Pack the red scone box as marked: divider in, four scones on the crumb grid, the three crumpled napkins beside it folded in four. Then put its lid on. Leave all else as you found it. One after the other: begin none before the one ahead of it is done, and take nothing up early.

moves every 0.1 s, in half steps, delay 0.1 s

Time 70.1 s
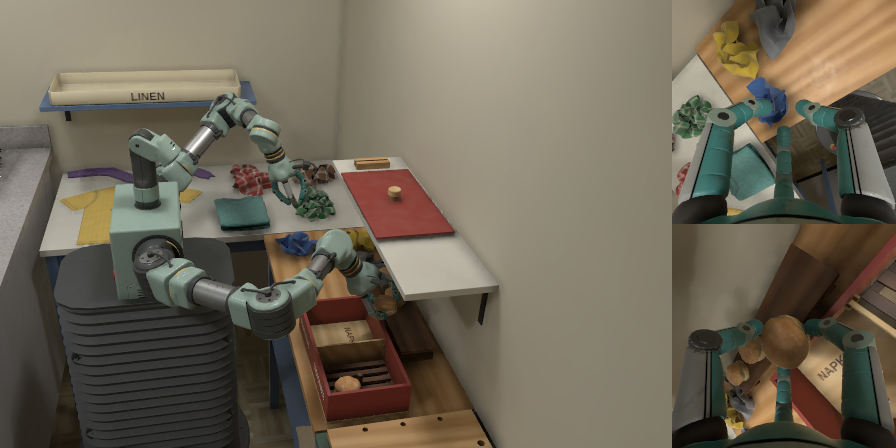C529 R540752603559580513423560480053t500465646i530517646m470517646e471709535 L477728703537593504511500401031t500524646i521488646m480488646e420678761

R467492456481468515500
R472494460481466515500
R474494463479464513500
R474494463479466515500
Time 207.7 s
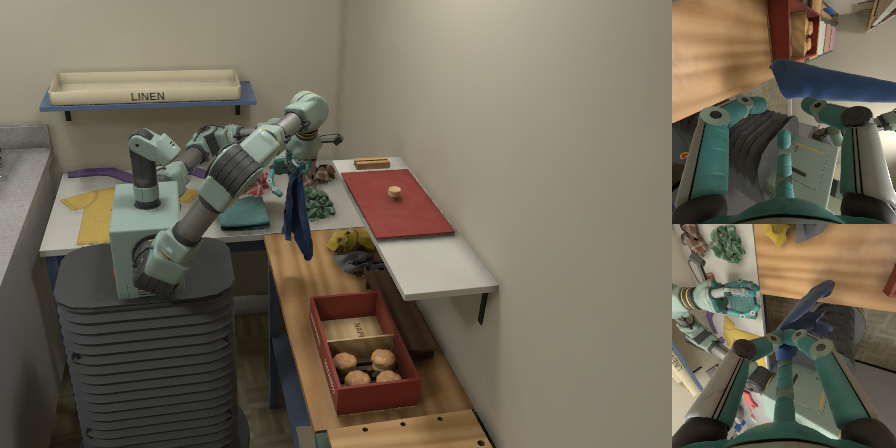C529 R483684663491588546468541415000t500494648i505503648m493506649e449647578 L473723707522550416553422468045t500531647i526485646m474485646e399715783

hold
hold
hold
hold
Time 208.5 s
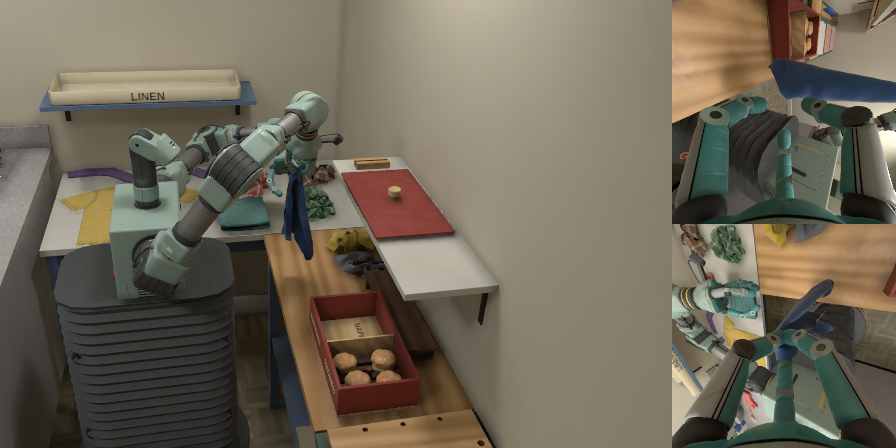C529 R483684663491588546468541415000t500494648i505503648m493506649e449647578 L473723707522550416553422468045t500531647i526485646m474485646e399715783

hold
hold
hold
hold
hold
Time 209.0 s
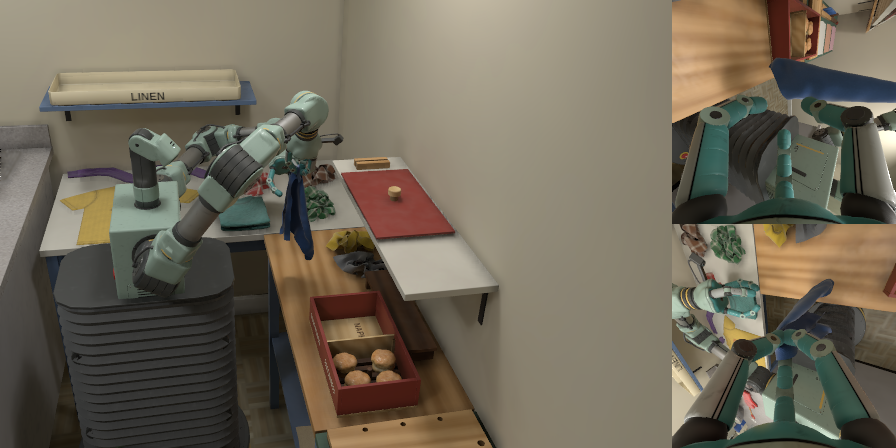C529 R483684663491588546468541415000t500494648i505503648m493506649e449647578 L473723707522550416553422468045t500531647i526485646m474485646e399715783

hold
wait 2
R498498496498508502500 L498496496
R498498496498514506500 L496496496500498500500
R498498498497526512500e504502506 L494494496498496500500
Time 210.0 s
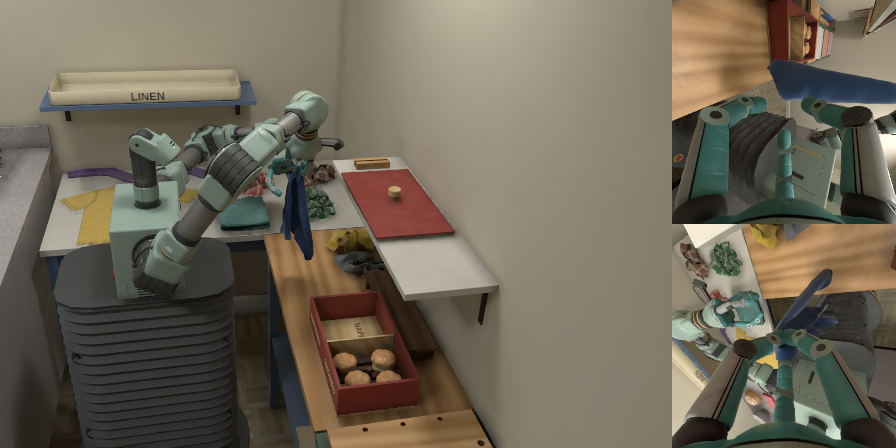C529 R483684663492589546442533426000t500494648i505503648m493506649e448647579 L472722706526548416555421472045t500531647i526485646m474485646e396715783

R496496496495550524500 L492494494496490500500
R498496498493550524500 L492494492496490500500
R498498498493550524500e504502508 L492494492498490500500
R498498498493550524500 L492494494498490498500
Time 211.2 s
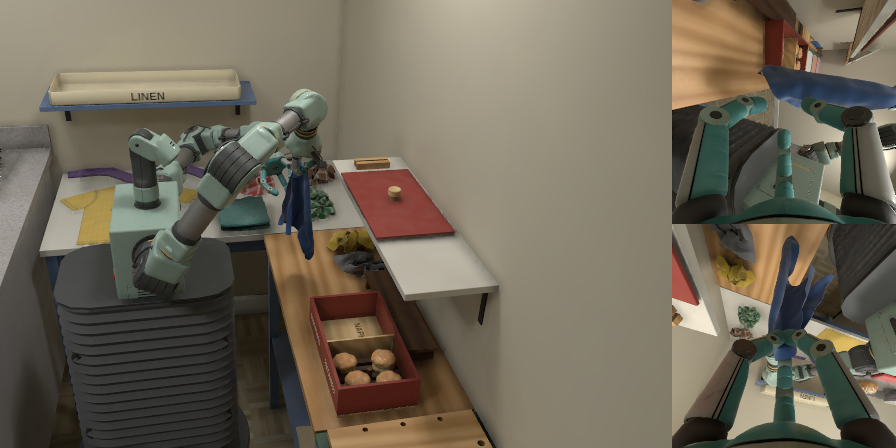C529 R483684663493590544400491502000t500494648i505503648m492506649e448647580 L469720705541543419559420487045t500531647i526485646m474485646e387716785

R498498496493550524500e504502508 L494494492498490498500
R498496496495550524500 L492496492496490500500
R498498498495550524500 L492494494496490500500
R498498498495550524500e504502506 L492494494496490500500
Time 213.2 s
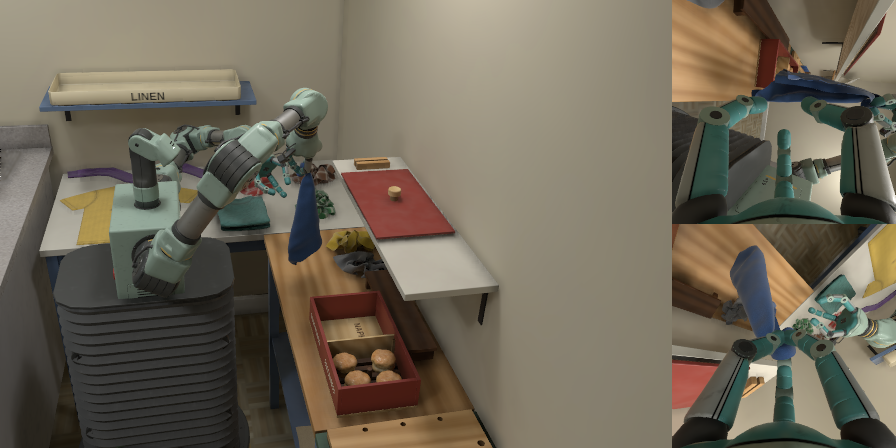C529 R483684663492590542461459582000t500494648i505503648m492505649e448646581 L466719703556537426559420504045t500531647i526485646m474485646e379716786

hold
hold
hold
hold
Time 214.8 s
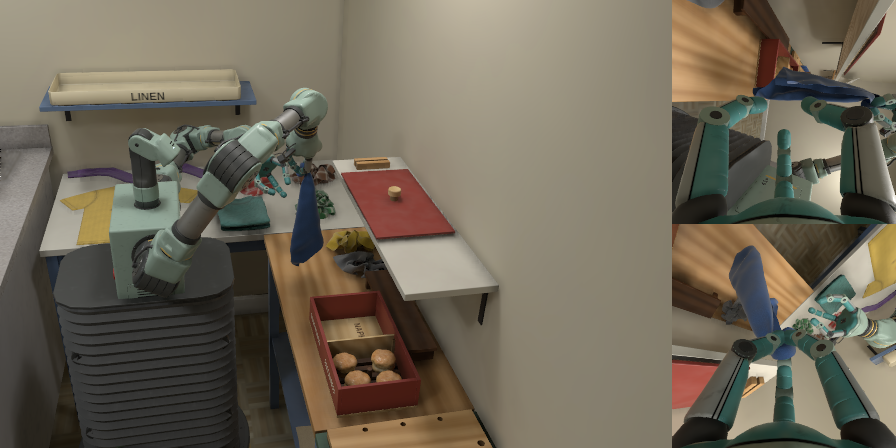C529 R483684663492590542461459582000t500494648i505503648m492505649e448646581 L466719703556537426560420504045t500531647i526485646m474485646e379716786

hold
hold
hold
hold
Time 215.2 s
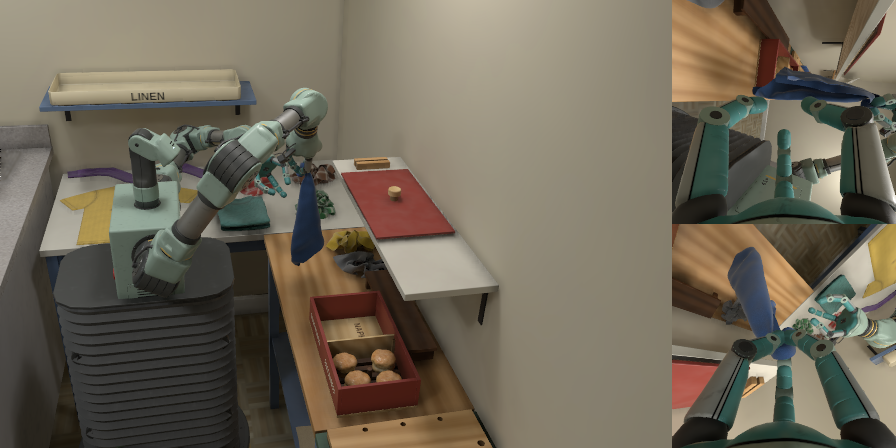C529 R483684663492590542461459582000t500494648i505503648m492505649e448646581 L466719703556537426560420504045t500531647i526485646m474485646e379716786

hold
hold
hold
hold
hold
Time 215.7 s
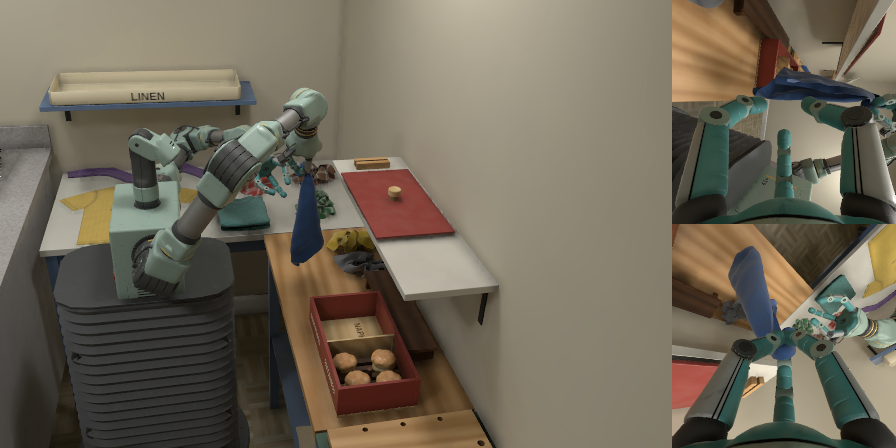C529 R483684663492590542461459582000t500494648i505503648m492505649e448646581 L466719703556537426560420504045t500531647i526485646m474485646e379716786

hold
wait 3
L504498494t500498500i498501500m502501500
L513498487t500495500i496502500m504502500
L525498481498502498500t500495500
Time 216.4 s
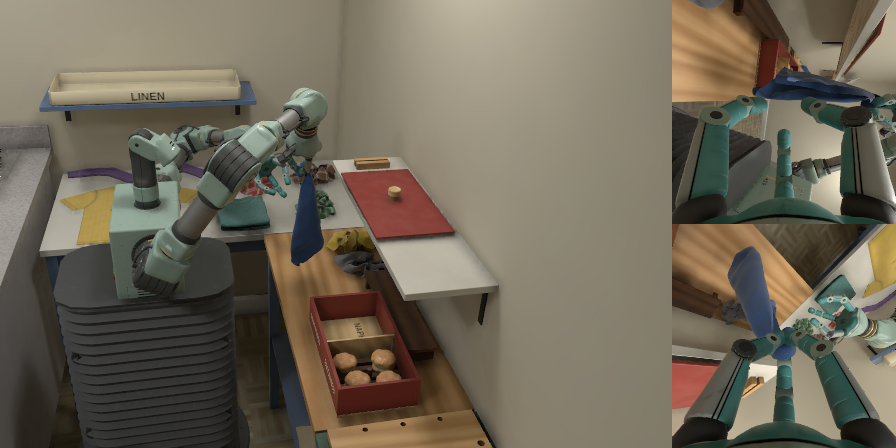C529 R483684663492590542461459582000t500494648i505503648m492505649e448646581 L467719702556537426559420504041t500529647i525486646m475486646e380716786

R498498496 L533498474t500498499i497501499m503502499
L540498468498504498500t500491496i488507495m512507495
L542500462498504498500t500497499i496502499m504502499
L544500457498506498500t500492497i490506496m510506496
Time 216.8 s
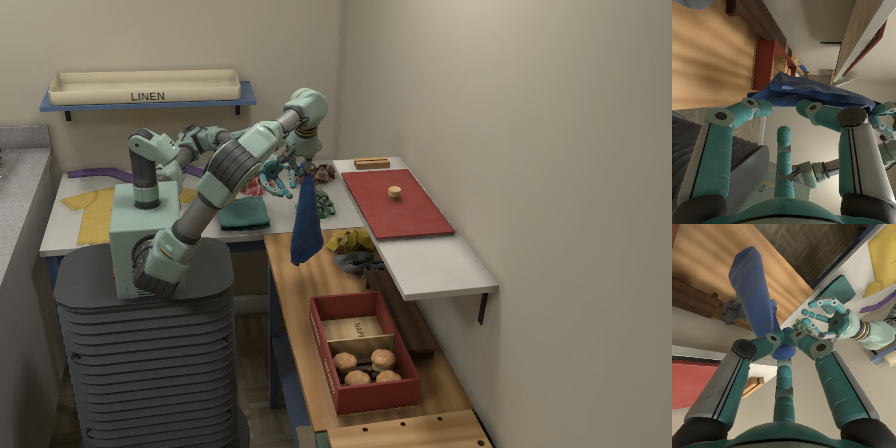C529 R483684663492590542461459582000t500494648i505503648m492505649e448646581 L473719698555536425559419504026t500522644i518489644m482490644e386716785

L542500458498504498500t500504503i505497503m495497503
L540502456498504498500e559490487
L537504454
L535508452
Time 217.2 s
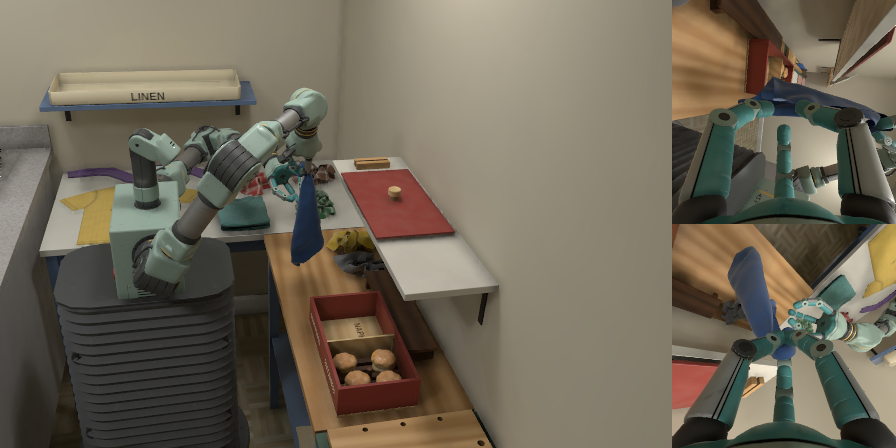C529 R483684663492590542461459582000t500494648i505503648m492505649e448646581 L480720691553535422559419504030t500524647i520488646m480489646e397715783

L533512450500500498500
L527516454
L524516461
L516514469
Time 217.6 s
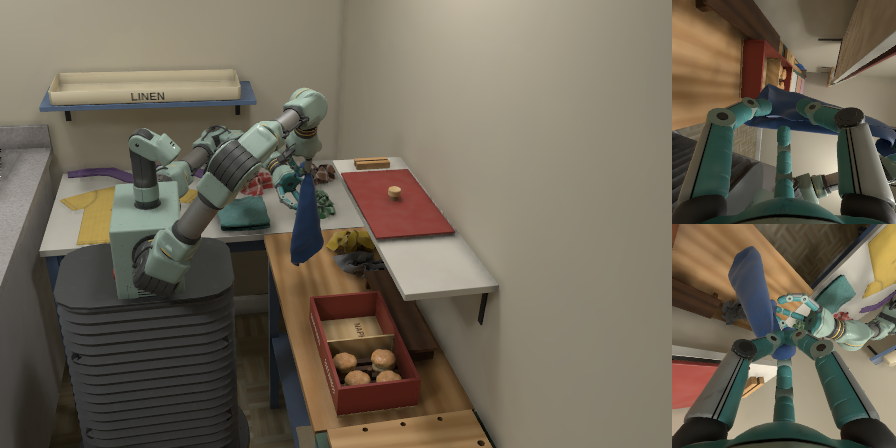C529 R483684663492590542461459582000t500494648i505503648m492505649e448646581 L486722683553534422558418504033t500525647i521487647m479488647e406713780

L511510475
hold
hold
hold
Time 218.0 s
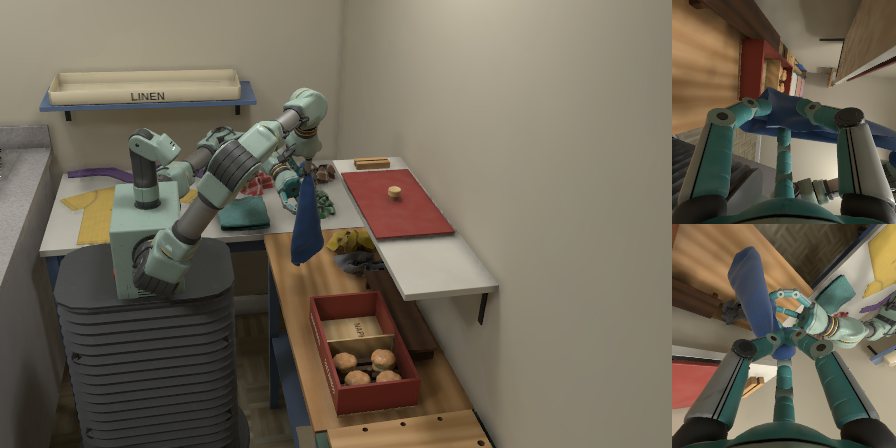C529 R483684663492590542461459582000t500494648i505503648m492505649e448646581 L488724680553534422558418504033t500525647i521487647m479488647e411713778

hold
hold
hold
L500498496
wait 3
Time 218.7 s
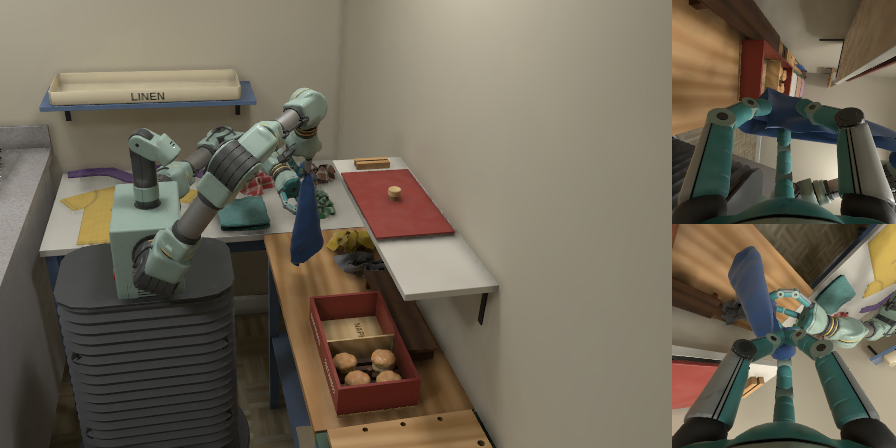C529 R483684663492590542461459582000t500494648i505503648m492505649e448646581 L488724680553534422558418504033t500525647i521487647m479488647e411713778

hold
hold
hold
hold
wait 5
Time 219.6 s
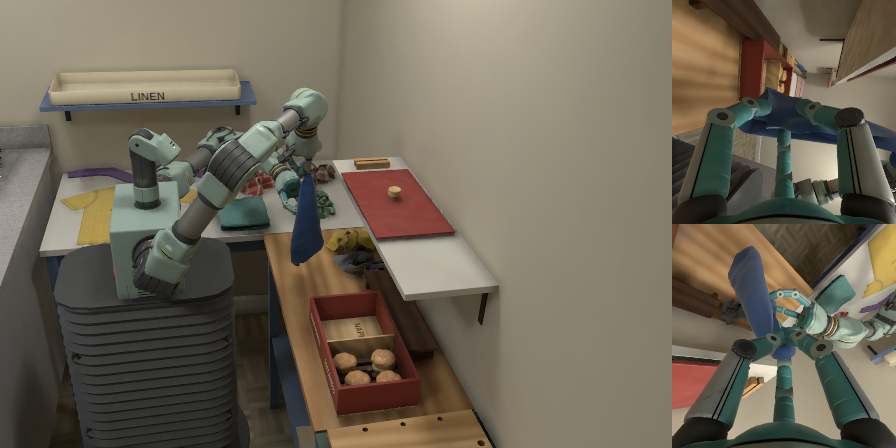C529 R483684663492590542461459582000t500494648i505503648m492505649e448646581 L488724680553534422558418504033t500525647i521487647m479488647e411713778

hold
hold
hold
hold
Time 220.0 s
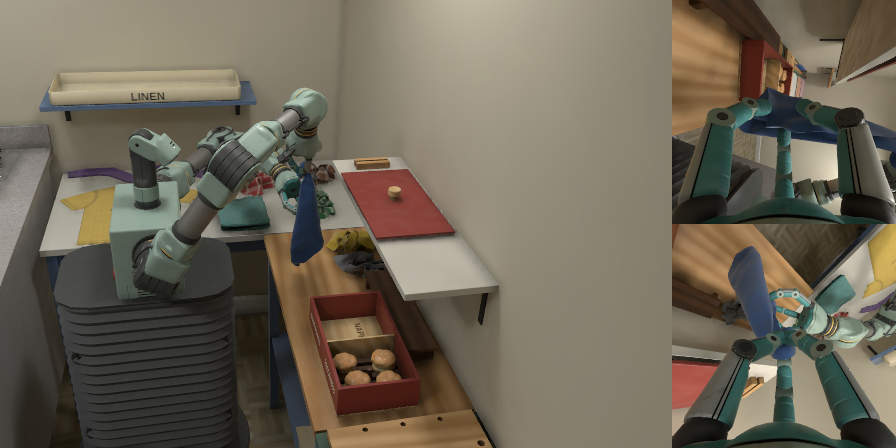C529 R483684663492590542461459582000t500494648i505503648m492505649e448646581 L488724680553534422558418504033t500525647i521487647m479488647e411713778

hold
hold
hold
hold
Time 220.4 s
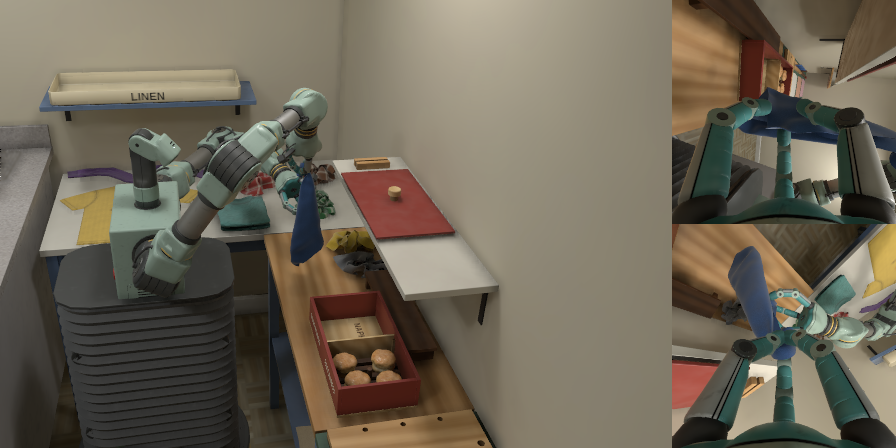C529 R483684663492590542461459582000t500494648i505503648m492505649e448646581 L488724680553534422558418504033t500525647i521487647m479488647e411713778

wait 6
Lt500494500i496503500m504503500
hold
Lt500494500i496503500m505503500
Lt500494500i495502500m505502500
Lt500494500i495502500m505502500
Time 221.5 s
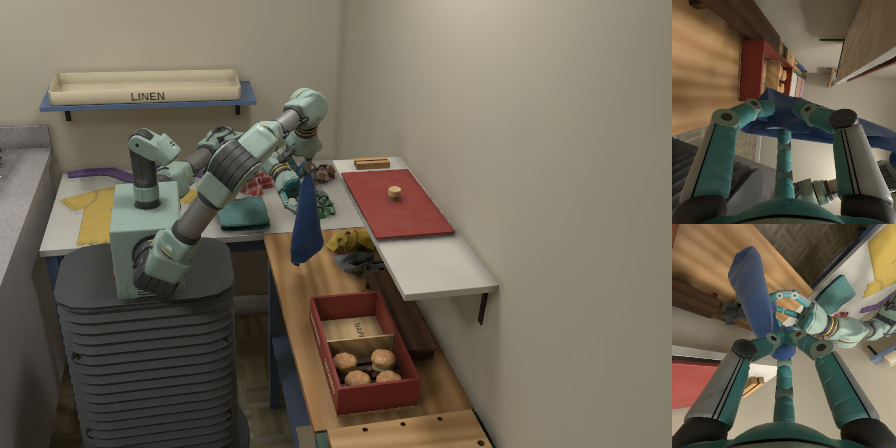C529 R483684663492590542461459582000t500494648i505503648m492505649e448646581 L488724680553534422558418504023t500519647i518490647m483491647e411713778

Lt500494500i495502500m505503500
Lt500494500i495503500m505503500
Lt500494500i495503500m505503500
Lt500494500i495503500m505503500
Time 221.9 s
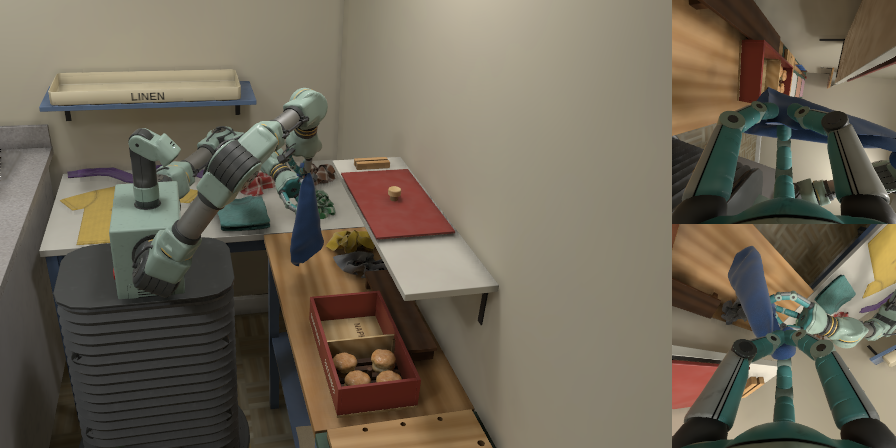C529 R483684663492590542461459582000t500494648i505503648m492505649e448646581 L488724680553534422558418504011t500512647i513492647m488493647e411713778

Lt500494500i495503500m505503500
Lt500494499i495503499m505503499
Lt500493499i494503499m506504499
Lt500493498i494504499m506503498
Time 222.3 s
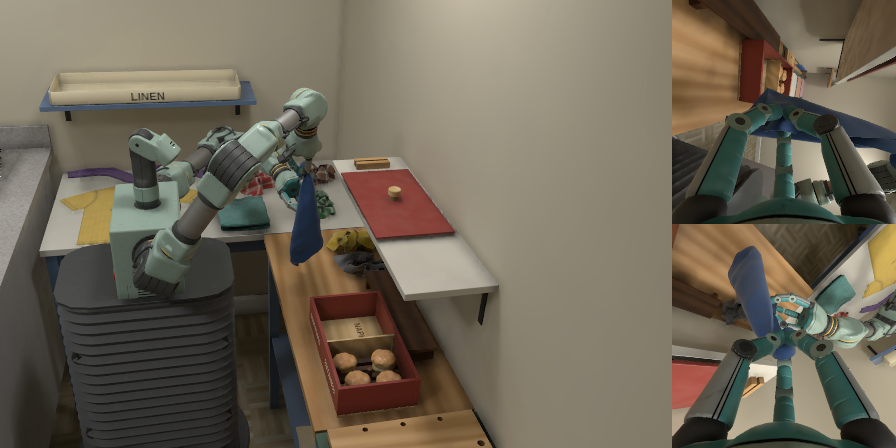C529 R483684663492590542461459582000t500494648i505503648m492505649e448646581 L488724680553534422558418504003t500507648i509495648m491495648e411713778

Lt500497498i494504499m504502498
Li493504499
Lt500489494i489506493m513508492
Lt500481490i480511485m523514485
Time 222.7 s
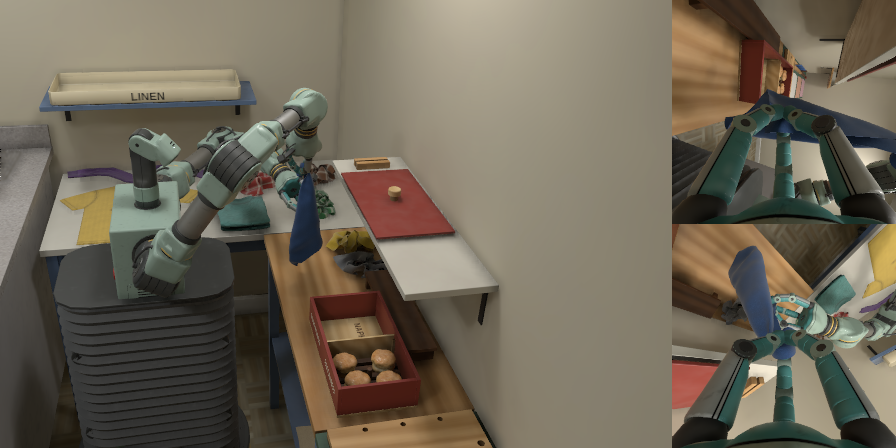C529 R483684663492590542461459582000t500494648i505503648m492505649e448646581 L488724680553534422558418504000t500505648i506497649m491494649e411713778

Lt500474484i472516475m531518475
Li471516475m531519475
hold
hold
hold
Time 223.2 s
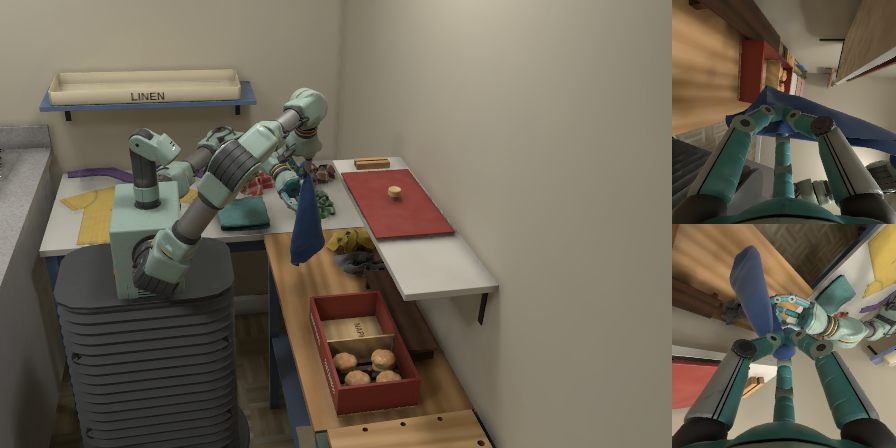C529 R483684663492590542461459582000t500494648i505503648m492505649e448646581 L488724680553534422558418504000t500504647i506496648m493494648e411713778

hold
hold
hold
hold
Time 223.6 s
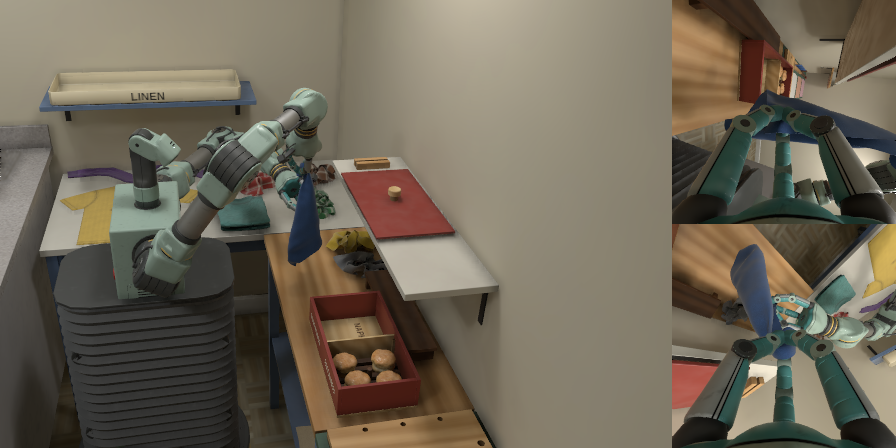C529 R483684663492590542461459582000t500494648i505503648m492505649e448646581 L488724680553534422558418504000t500504647i506496648m493494648e411713778

hold
R498498496500494496500 L496496500502502502500
R498500496500486494500 L492496502504502504500
R496502496499476490500 L490494507508504506500
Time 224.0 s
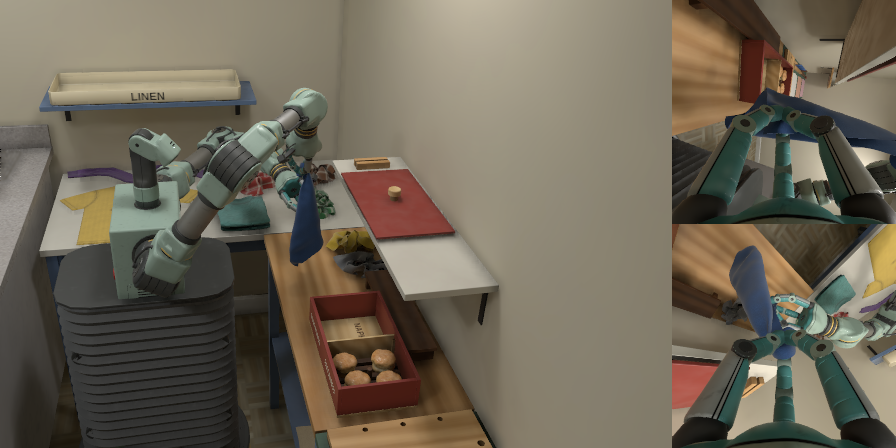C529 R483684663493591542459459582000t500494648i505503648m492505649e448646581 L488724680552535422558419503000t500504647i506496648m493494648e411713778

R498506496501470486500 L488494509512504505500
R498508496501464484500 L487492513514506507500
R498510494503458482500 L485492515517506509500
R496512494501456480500 L483492515517508511500
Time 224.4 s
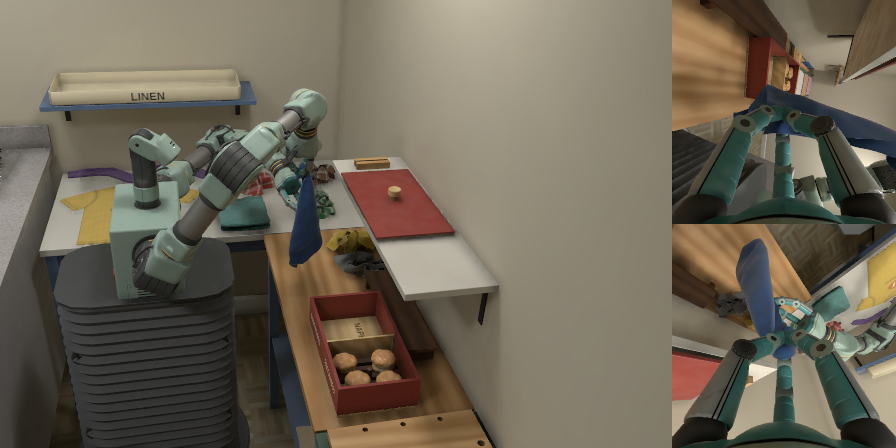C529 R483685663492591541442463572000t500494648i505503648m492505649e450648581 L486724682549542423561421496000t500504647i506496648m493494648e410710778

R496512494503456480500 L483492515517508511500
R496512494501456480500 L483492513517508509500
R498512494503454480500 L485492515517508509500
R498514492501454480500 L485492515519508511500
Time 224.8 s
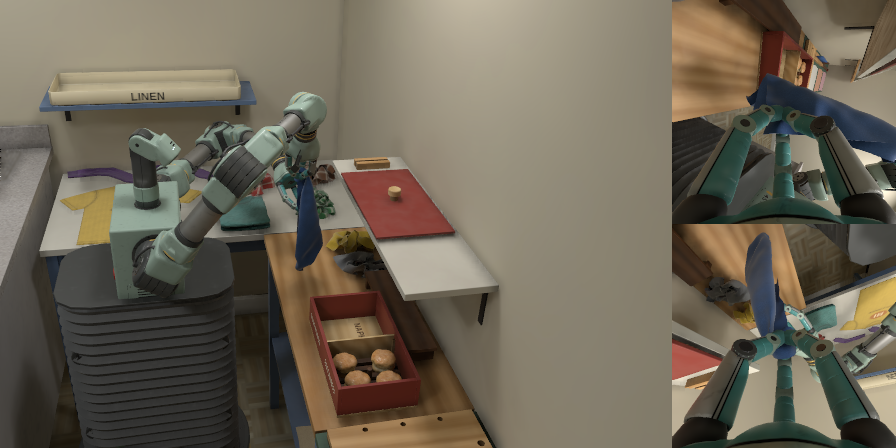C529 R482687662493592540423469556000t500494648i505503648m492506649e451649579 L484723685543551425565425487000t500504647i506496648m493494648e410708778

R498514494503454480500 L485492515519508511500
R498516492501456480500 L485490513519508509500
R496516494501454482500 L485490513519508509500m529519476
R498516492499454482500 L485490513519508509500
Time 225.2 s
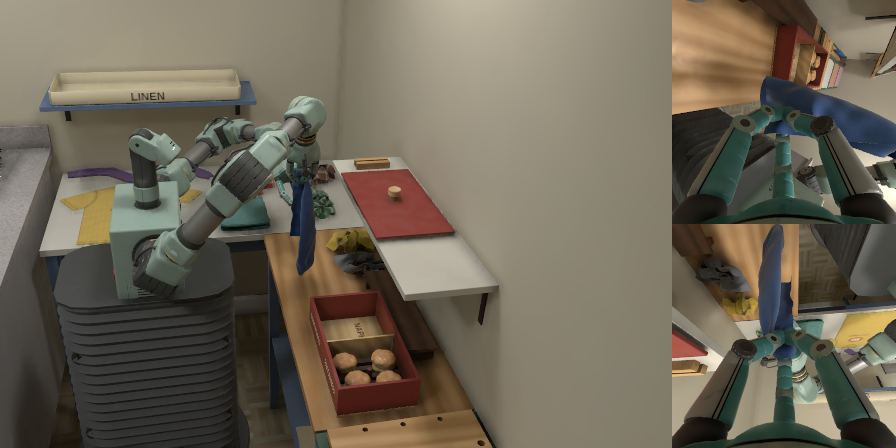C529 R482690661493592538406481529000t500495648i505503648m492506649e454651578 L481722688536562430568432475000t500504647i506496648m493494648e411703776

R496516494499454482500 L485490513519508509500
R498518492501454482500 L485490513518508507500
R496520492501454482500 L485488511518508507500
R498520492501454482500 L487488511518508507500
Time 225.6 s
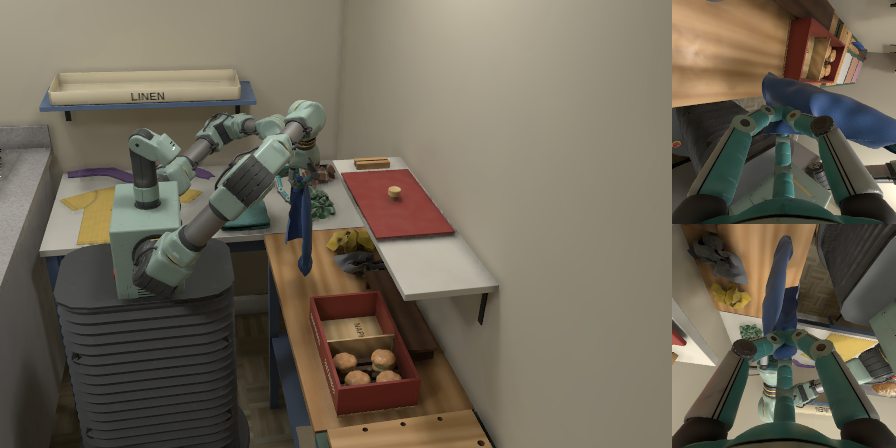C529 R482694661493593536400491502000t500495648i505503648m493506649e457654577 L478721691529571436570438464000t500504647i506496648m493494648e412699775

R496520492499454482500 L487488511519508509500
R498520492499456482500 L487490513519508509500
R498522492499456484500 L487490511519508509500
R498522492501454484500 L489490511518508507500
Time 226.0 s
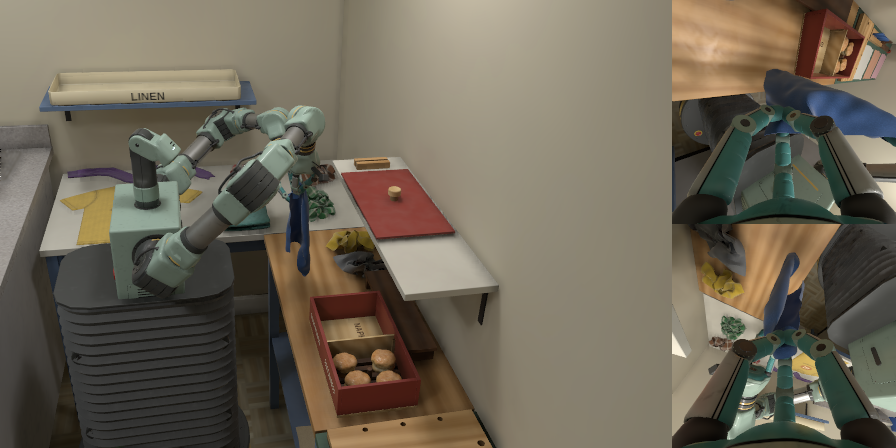C529 R482698660493594533403502475000t500495648i505503648m493506649e459656576 L476720694523578442571446455000t500504647i506496648m493494648e413694773

R498524492501454484500 L490488509518508507500
R498524492499454484500 L490488509518508507500
R497526490499454484500 L490490509518508507500
R497526490499454484500 L490490507520508505500
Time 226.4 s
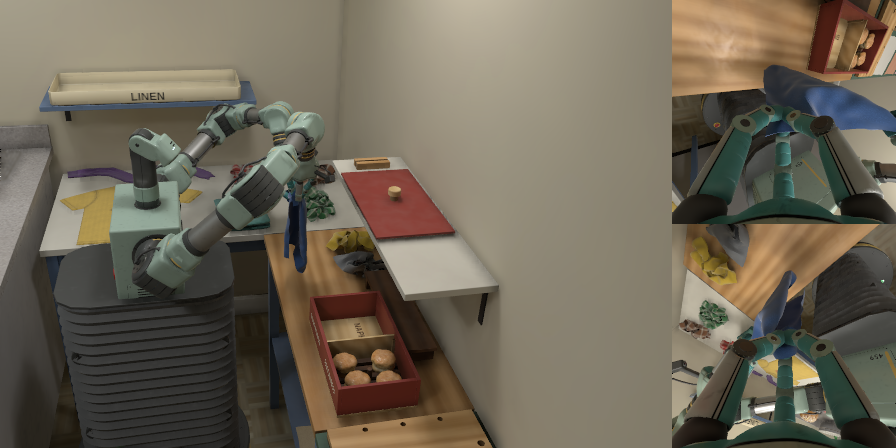C529 R482702659493595531414510450000t500495648i505503648m493506649e461658575 L474719696517585450571454446000t500504647i506496648m493494648e415689770

R497528490499452484500 L492490506520508505500e511464477
R497528490499452484500 L492490506520508505500
R497530490499452486500 L492490506520508507500
R499532490499454486500 L492490506518506505500
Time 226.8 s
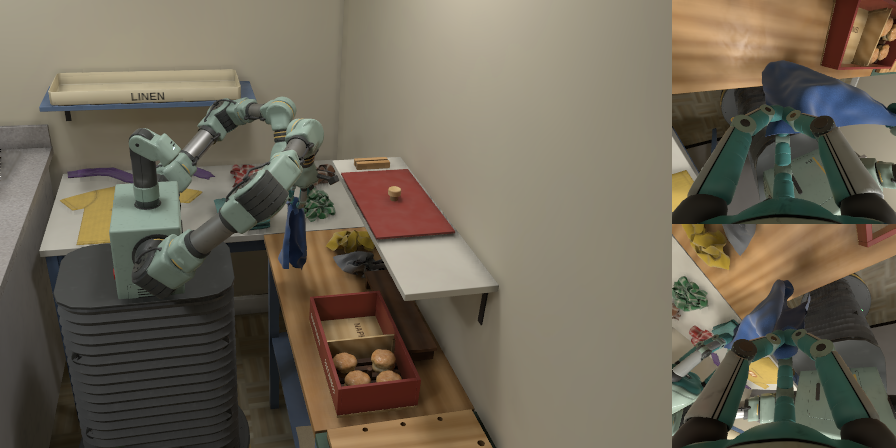C529 R482707657494596529433517428000t500495648i505502648m494506649e464661574 L473718698512591460569463438000t500504647i506496648m493494648e416683766

R499532490499454486500e512514497 L494490504518508505500
R499530490499458486500 L494492504518506505500
R497526490499462488500 L494490502516506505500
R498520492499470490500 L494492500512504503500
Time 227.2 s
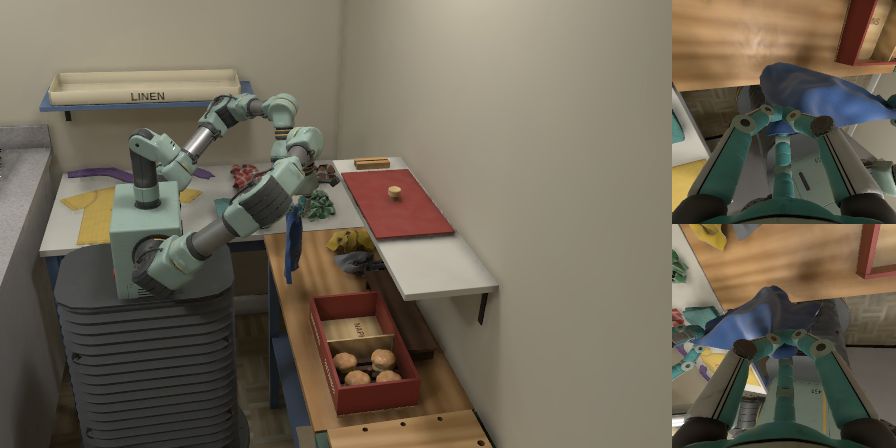C529 R482713656494596526456521413000t500495648i505502648m494506649e466663573 L472717700508595470567473431000t500504647i506496648m493494648e417678763

R498514494500478494500 L496494500510504501500
R498508496500488496500
L498496500
hold
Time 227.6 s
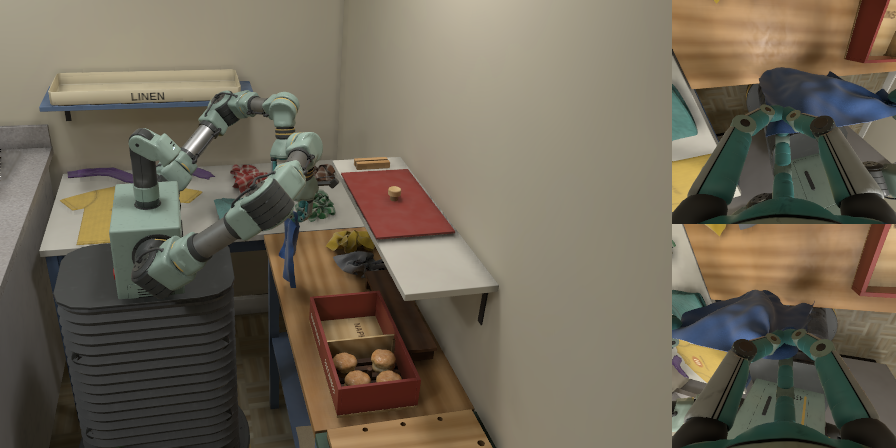C529 R482716655494597525468522408000t500495648i505502648m494506649e466664572 L472716700506596474566477429000t500504647i506496648m493494648e418677761

hold
hold
hold
hold
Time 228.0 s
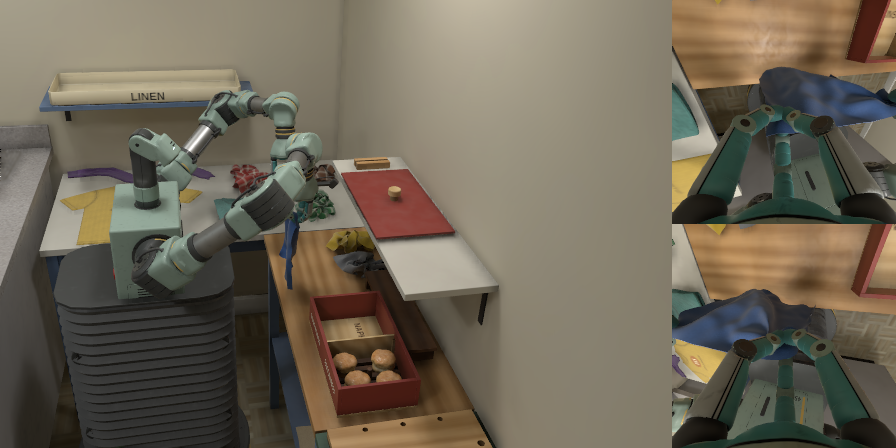C529 R482716655494597525469522408000t500495648i505502648m494506649e466664572 L472716700506597475566477429000t500504647i506496648m493494648e418676761

hold
hold
hold
hold
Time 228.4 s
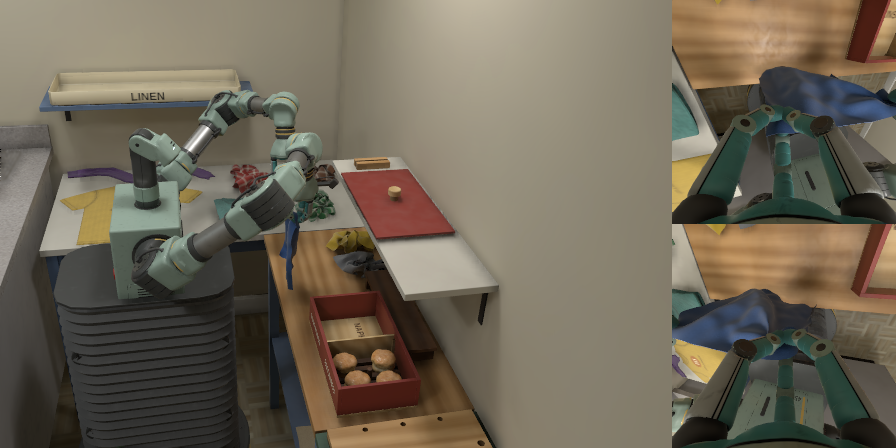C529 R482716655494597525469522408000t500495648i505502648m494506649e466664572 L472716700506597475566477429000t500504647i506496648m493494648e418676761

hold
hold
hold
R490498497 L488498497
R478498493498500498500 L478498495
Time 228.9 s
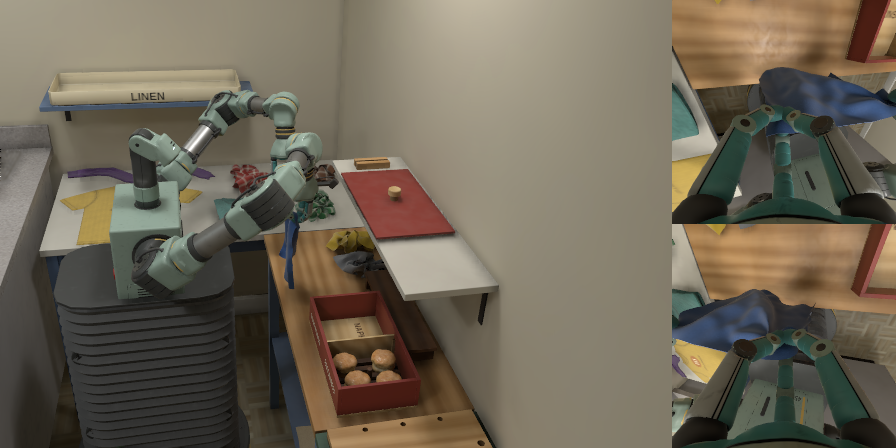C529 R482716655494597525469522408000t500495648i505502648m494506649e466664572 L472716700506597475566477429000t500504647i506496648m493494648e418676761

R461498488 L461498492
R449496487496500496500 L449498489500500498500
R441498483494500496500 L439498487
R435500484492500494500 L433500488502500496500
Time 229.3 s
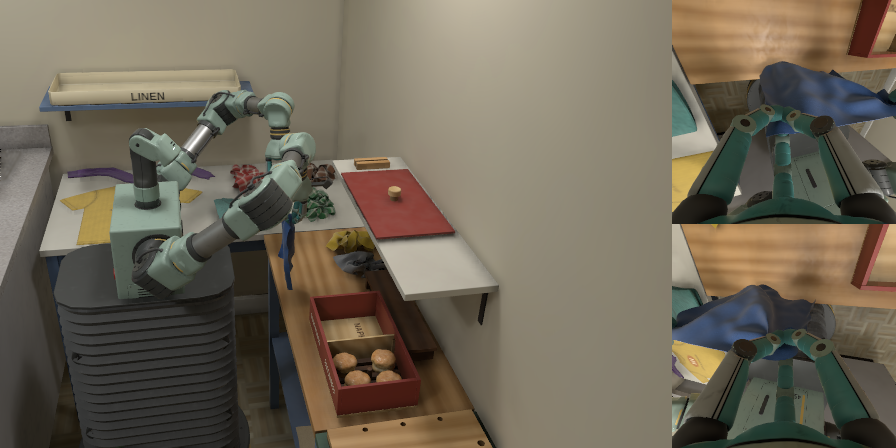C529 R477716654495597524469521407000t500495648i505502648m494506649e465663570 L467716699506597475566477429000t500504647i506496648m493494648e415677763

R433504482492500494500 L431504488
R433510482490500493500 L431510488502500496500
R443526483492500492500 L443526489502498496500
R457544486492500492500e492492508 L456544493502498494500
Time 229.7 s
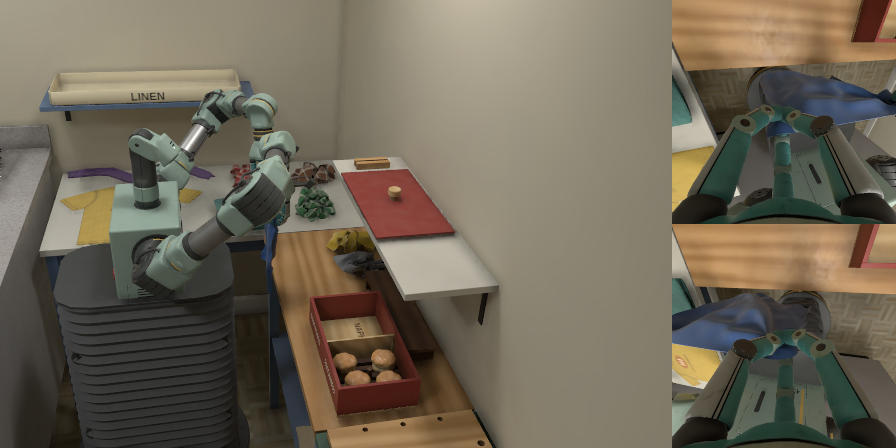C529 R466717651499598519469518407000t500495648i505502648m494506649e461659569 L456717698509597475566476429000t500504647i506496648m493494648e410678766

R471560490494500494500 L470558496e489526519
R480566493494500494500 L480564495500500496500e493528518
R486566495496502494500 L486566497500500496500
R488566495496502494500 L490568497502500496500
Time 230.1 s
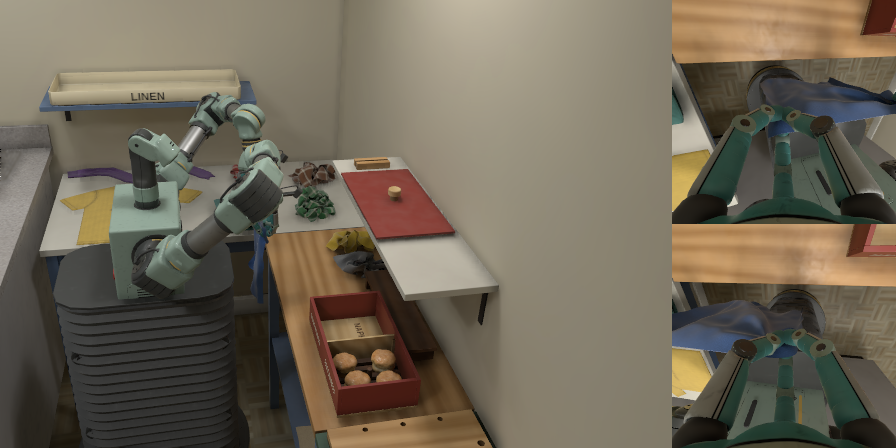C529 R460726649503599514470515406000t500495648i505502648m494506649e461658571 L450726697512596476566474429000t500504647i506496648m493494648e407682770

R494568496498500492500 L494568498502500494500
R498568498497500490500 L498568498502500492500
R504568500499500490500 L502568500501498490500
R506566500499502490500 L506566502501498490500
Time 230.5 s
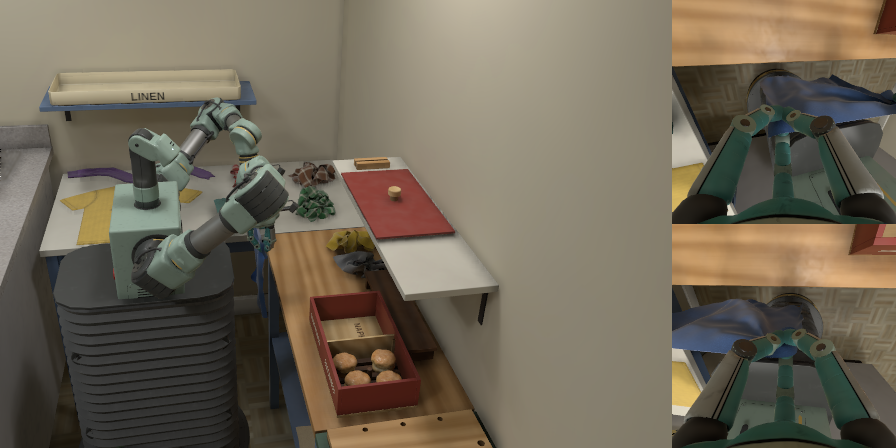C529 R459738649508599512470514406000t500495648i505502648m494506649e464660575 L449738697515596477565473429000t500504647i506496648m493494648e408687772

R510560499502500492500 L510560501502498492500
R512552501502500492500 L512552501502500492500
R512540499502500494500 L512540499502500494500
R508530500 L510528499
